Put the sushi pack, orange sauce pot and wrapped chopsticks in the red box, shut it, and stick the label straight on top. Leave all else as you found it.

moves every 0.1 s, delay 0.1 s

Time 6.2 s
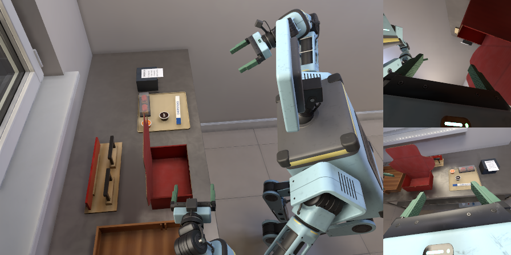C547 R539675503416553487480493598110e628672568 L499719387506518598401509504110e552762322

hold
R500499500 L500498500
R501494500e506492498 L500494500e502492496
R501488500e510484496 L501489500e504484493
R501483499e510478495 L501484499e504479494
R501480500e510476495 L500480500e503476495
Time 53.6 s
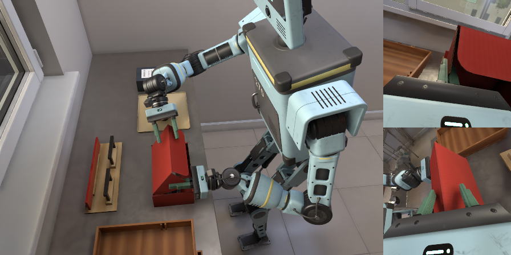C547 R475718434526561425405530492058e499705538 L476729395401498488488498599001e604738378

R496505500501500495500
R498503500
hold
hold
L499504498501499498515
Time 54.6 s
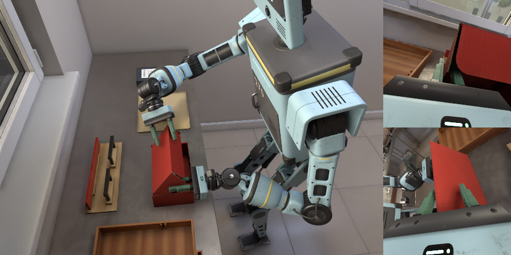C547 R474720434531559426408538492058e499705536 L476730394401500487487498599016e604738378

L501500500
L509500501e508498497
L520501502
L531500503
L536499500
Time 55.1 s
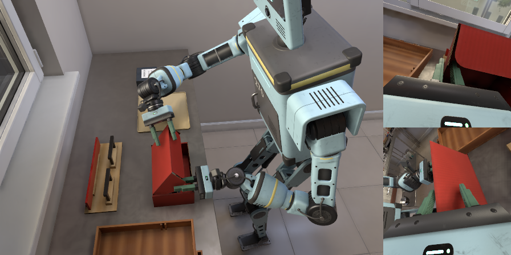C547 R474720434531559426408538492058e499705536 L482730395401500487487498599016e608737377

L528500487
R500502500500500501500 L514500474499501499500e517486477
R502505500500500505500 L497499477499506496500e495482454
R506508500499501510500 L484498488499511493500e476476439
R509511500499501515500 L479498500497515489500
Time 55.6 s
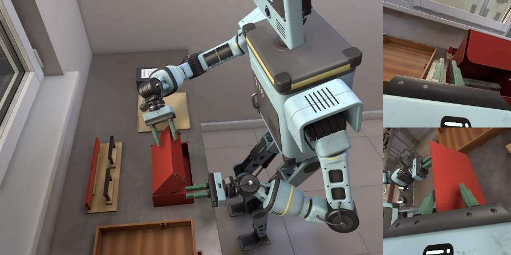C547 R475721434528560425406534492058e500706537 L490730387400504494494499600016e619730367

R511514501499500517500 L480500507494517486500
R511515501499500517500 L484501509492518484500
R510515501499500517500 L488501507491518484500
R509515501499500517500 L492501503490517485500
R508516501499500516500 L495500501491516486500e470455473
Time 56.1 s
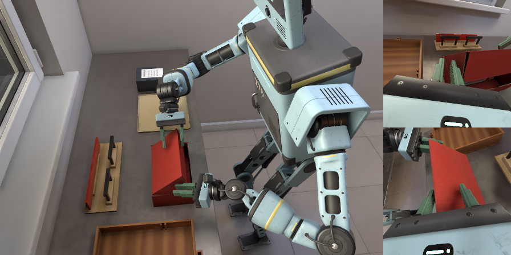C547 R480728434508564424400502492058e504710545 L481730390407531522526510596016e596707335

R507515501499500515500 L497498501492516487500e476459480
R506515501499500514500 L499498499492515487500
R505513500499500512500 L500496496493514488500
R503510500500500509500 L502495495495514489500
R502507500500500506500 L503492494496513490500
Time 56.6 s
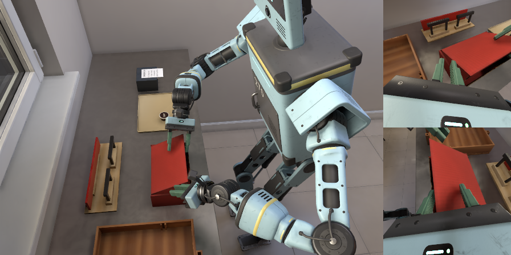C547 R484735434491562422403476492058e510715549 L480728389426555538554515583016e583685324

R501505500500500504500 L504490494497513490500
R501503500500500502500 L505487493499513491500
L506483493502513493500
L507482493503513494500e502496499
L506479492505512495500
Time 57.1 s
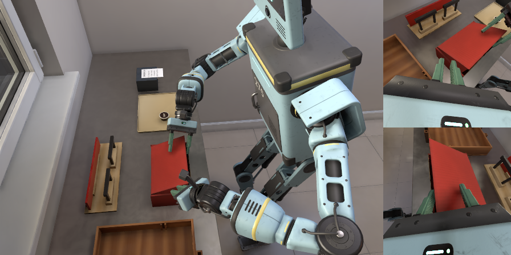C547 R484736434487561422405470492059e512716550 L483721385446566552574507567016e580674322

L506478493506510497500
L503485496504506499500
L501495499
L500499501501501500500
L500500501
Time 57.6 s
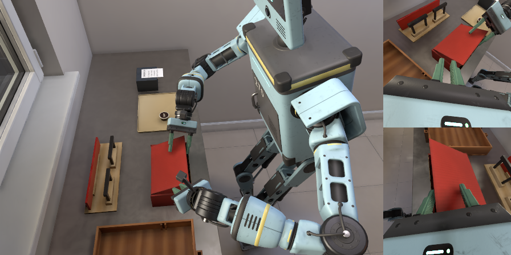C547 R484736434487561422405470492059e512716550 L485714382455564562581500558016e581673321

hold
R500500500500500500526
R503500501500499497500
R507500501501499493500
R508501500501499488500
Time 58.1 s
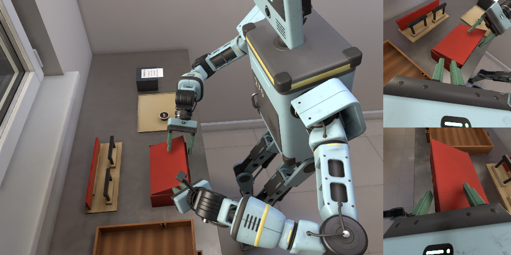C547 R485736435490562422404473492081e512716550 L485714382456564563582500558016e581673321

R508504500501499485500
R506508501502499485500
R504510500502499487500
R502508500501500491500
R501506500
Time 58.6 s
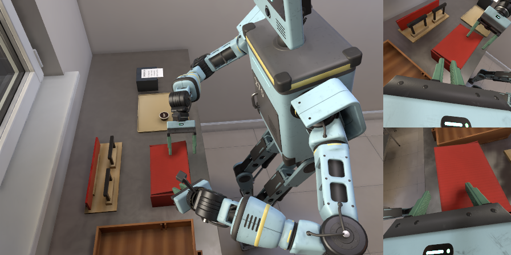C547 R488739435506564424401498490085e511716549 L485714382456564563582500558016e581673321

R500504500500500499500
hold
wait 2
R500502500
hold
R500502500
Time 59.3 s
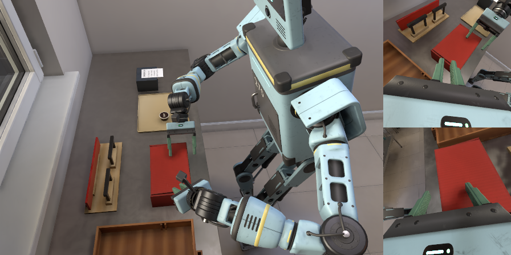C547 R488741435507564424400499490085e511716548 L485714382456564563582500558016e581673321

R500502500
R500503500
hold
hold
hold
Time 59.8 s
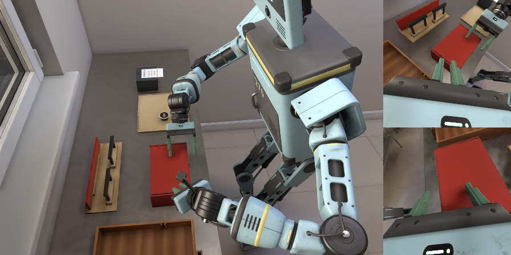C547 R488742435507564424400499490085e511716548 L485714382456564563582500558016e581673321

R500501500
R500502500
R500503500
hold
R500502500
hold
R500502500
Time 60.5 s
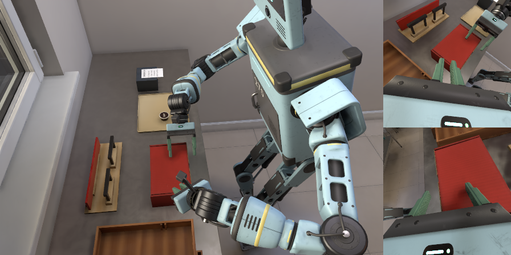C547 R488742435507564424400499490085e512717548 L485714382456564563582500558016e581673321

hold
hold
R500494500500500499460
R500487501
R496478509498503498500
R492475520496507495500
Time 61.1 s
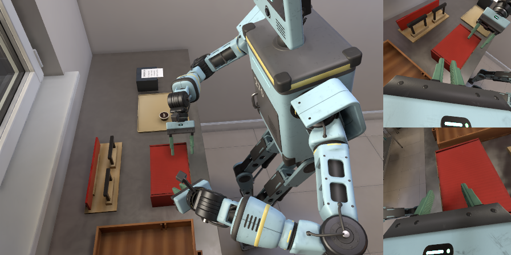C547 R488739435507564423400500491059e511716549 L485714382456564563582500558016e581673321

R486479536492513491500
R480485549488518487500
R476490557486521485500
R475492561485522485500
R474493562485522485500
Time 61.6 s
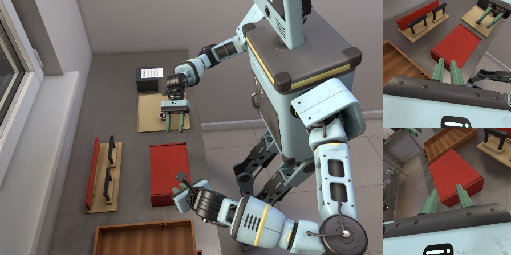C547 R478730459494547412404523519045e521713569 L485714382456564563582500558016e581673321

R473492563485522484500
R473493563485522484500
R473494563485522485500
R473493564485523485500
R473493564485523485500
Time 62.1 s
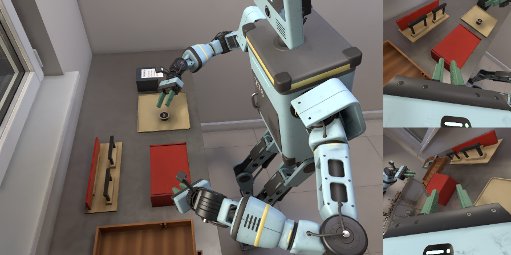C547 R464726494467528410430557543045e541706590 L485714382456564563582500558016e581673321

R473494564485522484500
R473495565485522484500
R473495565485522485500
R473495565485522484500
R474495566485522484500
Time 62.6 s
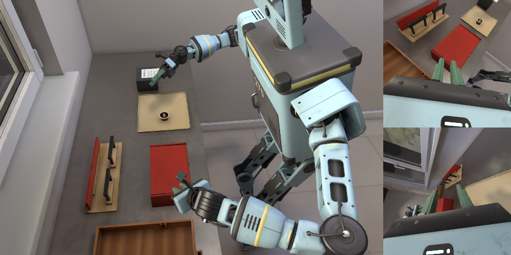C547 R449723531437519424471585545045e555702597 L485714382456564563582500558016e581673321

R474496566486522484500
R474497566486522484500
R474497566485522485500
R476497564486522485500
R479498559487520486500
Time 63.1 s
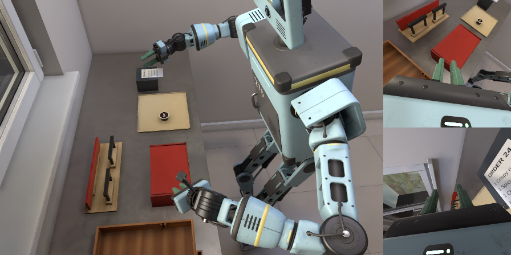C547 R435721567417523450514597522045e556692603 L485714382456564563582500558016e581673321

R484498545490515490500
R489499529494510493500
R495499513
R499500503
R500501500500501500500
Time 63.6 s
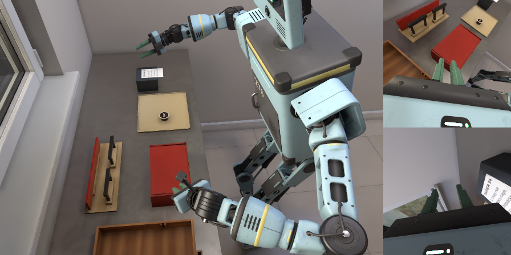C547 R429720585412530464530595505045e552681605 L485714382456564563582500558016e581673321

hold
hold
B499501500
B493505497
B483512493
B472520488
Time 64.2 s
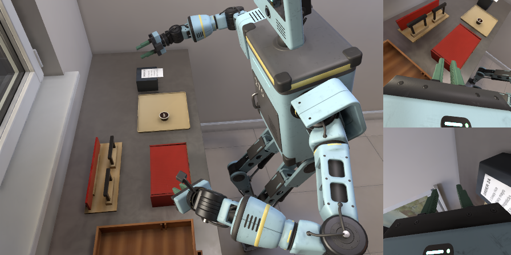C547 R430721585411530465531595505045e553681605 L485714382456564563582500558016e582673321

B463526485
B458530483
B458530483
B462527484
B470521487
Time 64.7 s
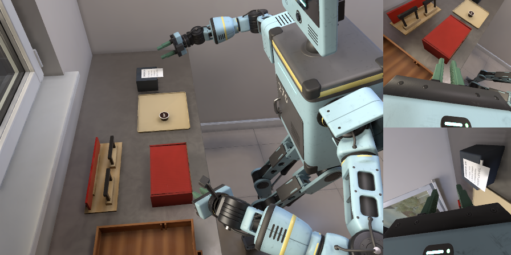C547 R460720583409530470530595503045e583681597 L503714378459564565585500553016e596673311

B481514491
B492506497
hold
hold
hold
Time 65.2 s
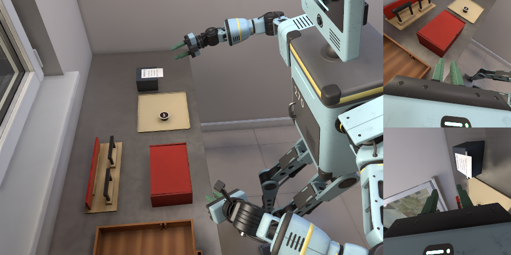C547 R473720582409530473530595503045e597681592 L511714375461564566586500551016e602673306

hold
hold
hold
hold
hold
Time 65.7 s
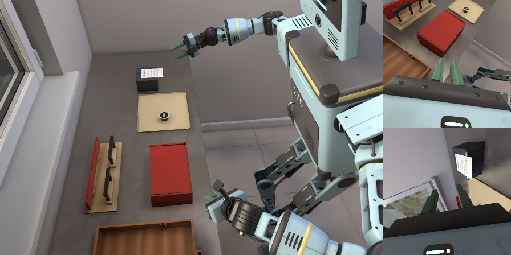C547 R473720582409530472531595503045e597681592 L511714375461564566586500551016e602673306

hold
R498506500
R496514500
R493525501
R490533501500501500500
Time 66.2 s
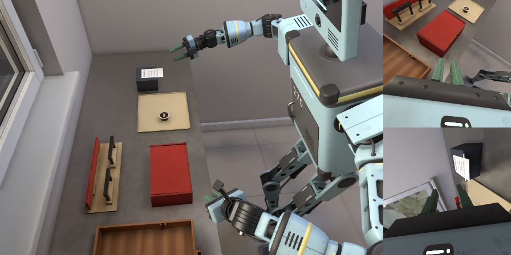C547 R472724582409530472530595503045e596684591 L511714375461564566586500551016e602673306

R487538501
R486538500501501500500
R484532499
R481524498
R480513497
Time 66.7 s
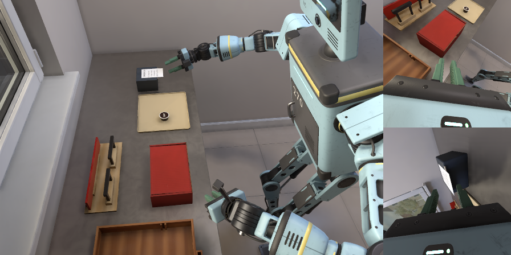C547 R464743582408530473530595503045e587700582 L511714375461564566586500551016e602673306

R482505496
R487500497
R493500499
R497500500
hold
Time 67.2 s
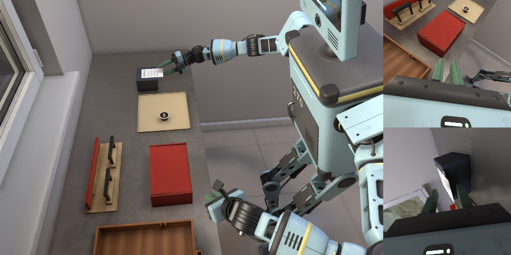C547 R456745580408530474531595503045e578703577 L511714375461564566586500551016e602673306

hold
R500500500500500500460
R500500500500500500460
R500500500500500500464
hold
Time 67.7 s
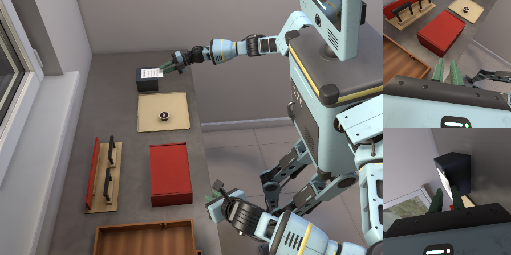C547 R456745580408530474531595503015e577703577 L511714375461564566586500551016e602673306

hold
hold
hold
hold
R502500501 L493500502500499500500
R504496501 L483500505500498500500
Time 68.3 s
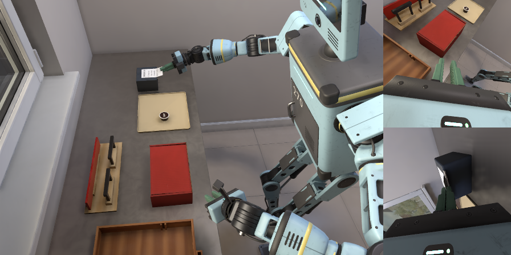C547 R456745580408530474530595503000e577704577 L511714375461564566586500551016e602673306

R509488501 L471500508500496500500
R512478501 L462500510500495500500
R514472497 L457500511500495500500
R514470490 L458500511499495500500
R512476476500500499500 L468500509499495500500
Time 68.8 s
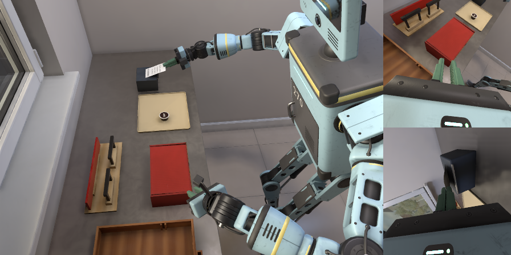C547 R461736580408530474531595503000e584696584 L494714380457564564583500556016e588678312

R510482463 L479500505
R508487453500499499500 L490500501e492498504
R507490448 L497500500500499500500
R507490447
R508492448500500499500
